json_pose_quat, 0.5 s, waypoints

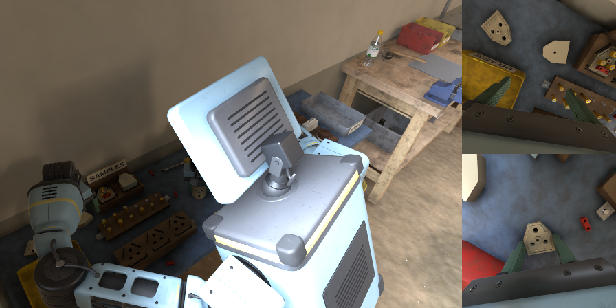R 470 -124 13, 0 0 -100, 74 67 0, 54. L 617 268 98, 0 0 -100, 0 -100 0, 110. Base. Camera -72 498 973, 40 -61 -68, -79 -61 7
{"right": {"position": [0.470, -0.124, 0.013], "rotation": [0.001, -0.408, -0.913, -0.002], "gripper": 0.054}, "left": {"position": [0.617, 0.268, 0.098], "rotation": [0.001, 1.000, 0.001, 0.000], "gripper": 0.110}, "base": [0.000, 0.000, 0.000]}

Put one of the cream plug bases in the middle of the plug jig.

{"right": {"position": [0.469, -0.118, 0.045], "rotation": [0.001, -0.436, -0.900, -0.001], "gripper": 0.043}}
